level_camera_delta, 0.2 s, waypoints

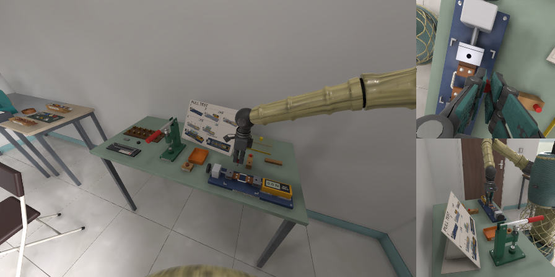R 156 493 521, 0 100 1, 35 -1 94, 10. Base. Camera 626, 0 57 82, 100 0 0

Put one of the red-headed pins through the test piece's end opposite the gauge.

R471504478500500500490 B500500500
